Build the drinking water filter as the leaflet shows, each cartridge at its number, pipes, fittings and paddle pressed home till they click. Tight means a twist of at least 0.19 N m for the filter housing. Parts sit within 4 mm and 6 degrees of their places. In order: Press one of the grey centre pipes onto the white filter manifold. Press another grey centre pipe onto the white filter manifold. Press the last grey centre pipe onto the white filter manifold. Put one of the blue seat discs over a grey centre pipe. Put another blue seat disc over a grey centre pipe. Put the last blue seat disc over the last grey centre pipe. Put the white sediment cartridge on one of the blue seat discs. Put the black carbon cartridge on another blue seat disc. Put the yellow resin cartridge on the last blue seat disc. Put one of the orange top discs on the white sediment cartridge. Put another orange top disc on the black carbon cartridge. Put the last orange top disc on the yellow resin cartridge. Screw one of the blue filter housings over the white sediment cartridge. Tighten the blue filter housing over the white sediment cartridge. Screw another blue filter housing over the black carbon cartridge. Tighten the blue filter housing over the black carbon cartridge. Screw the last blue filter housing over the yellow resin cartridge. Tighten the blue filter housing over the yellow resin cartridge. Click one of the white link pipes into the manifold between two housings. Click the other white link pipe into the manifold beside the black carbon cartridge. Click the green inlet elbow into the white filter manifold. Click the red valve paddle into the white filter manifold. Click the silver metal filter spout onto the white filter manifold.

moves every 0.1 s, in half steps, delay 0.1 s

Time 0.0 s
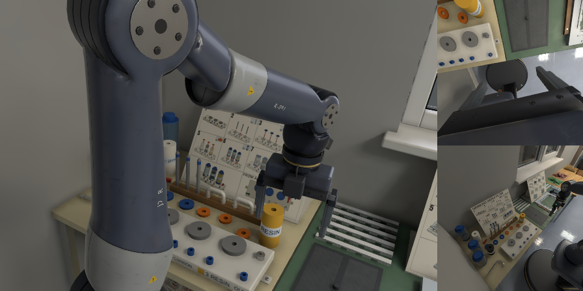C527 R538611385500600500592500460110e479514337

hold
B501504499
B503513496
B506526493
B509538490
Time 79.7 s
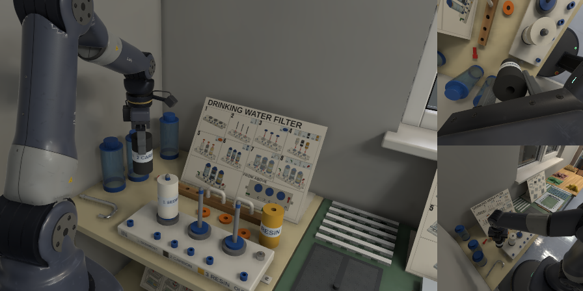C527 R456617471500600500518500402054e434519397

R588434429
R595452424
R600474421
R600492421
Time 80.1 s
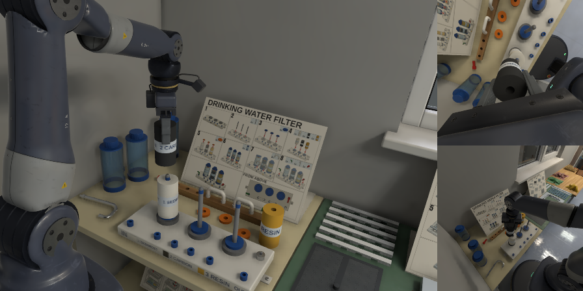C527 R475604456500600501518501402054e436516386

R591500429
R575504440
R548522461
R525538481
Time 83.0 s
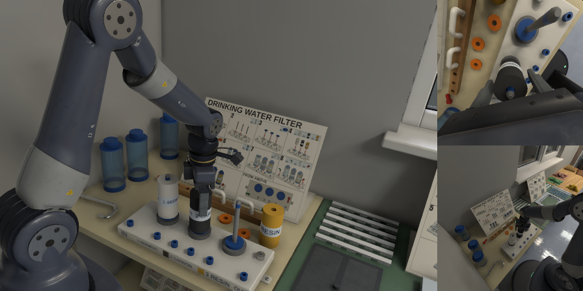C527 R495643441500600500518500402074e454523399

R500482497
R501464498
R503438500
R507422501
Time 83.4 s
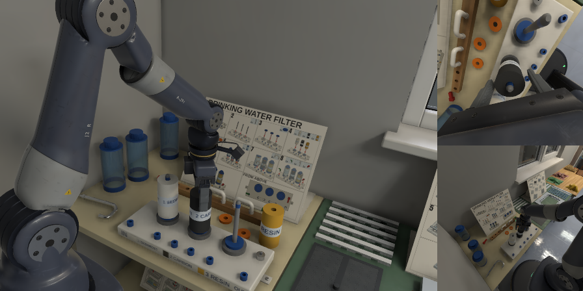C527 R495636441500600500518500402074e450521395

R528432499
R557456502
R589478503
R613492505
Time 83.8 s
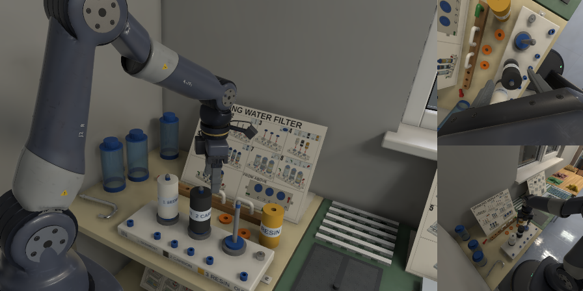C527 R504625441500600500518500402074e450520392

R625500506
R625504506
R613518505
R599538504
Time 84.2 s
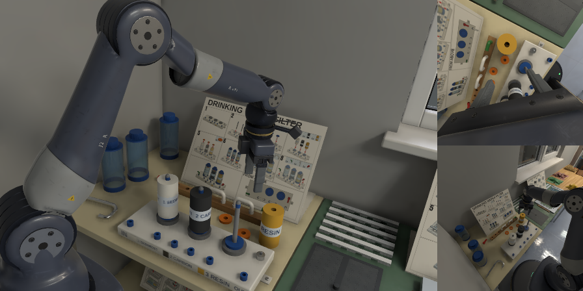C527 R533626442499600500518500402074e470531400

R566560503
R534574502
R513564500
R503540500
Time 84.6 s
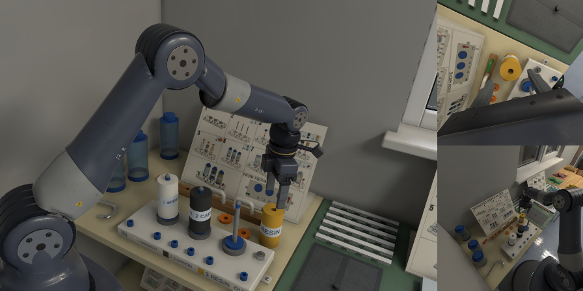C527 R543640443499600500518500402074e480540404

R498518499
hold
hold
hold
hold
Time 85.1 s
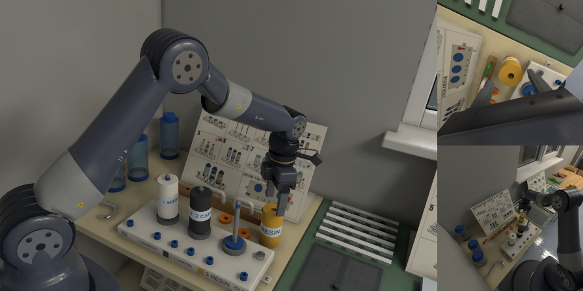C527 R543643443500600500518500402074e481541404

hold
R496498499
hold
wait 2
R500510497
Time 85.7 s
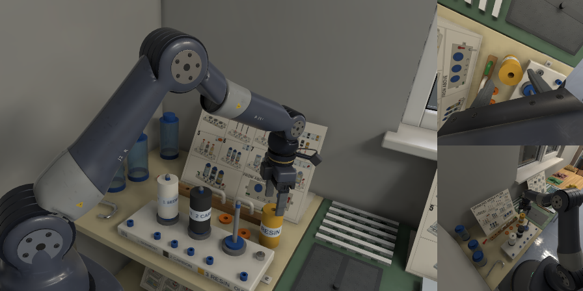C527 R543643443500600500518500402074e480541404

R501526496
R500544497
R498554499
R498546499
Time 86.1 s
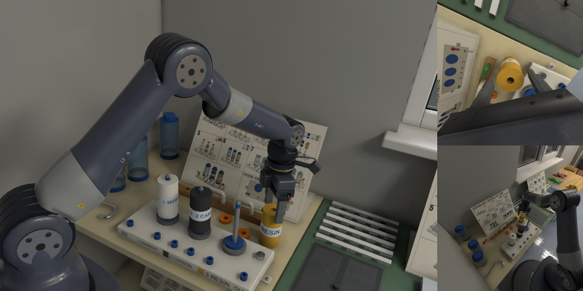C527 R543650443500600500518500402074e482543405

R498532499
R498514499
hold
R498498499
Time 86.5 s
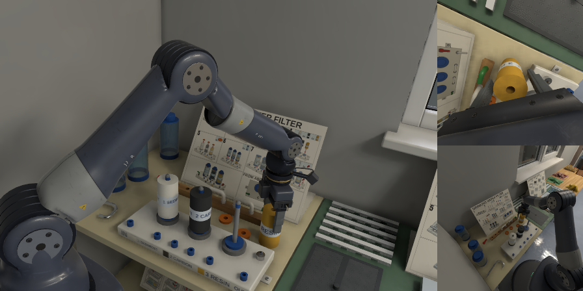C527 R543656443500600500518500402074e485546407

R498498499500500500460
R500498497500500500460
R501498498500500500460
R500500500500500500460
R498500499500500500460
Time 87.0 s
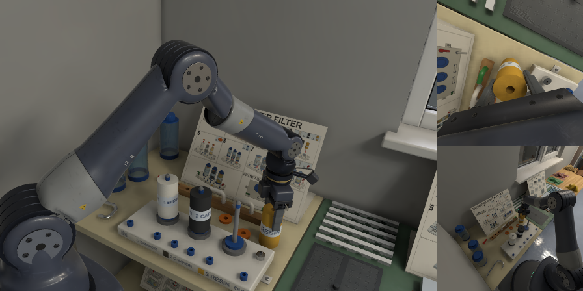C527 R543656443500600500518500402055e485546407

R498500499500500500490
R498500499500500500490
R498500499500500500490
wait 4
R498484499
R498462499
R498428499
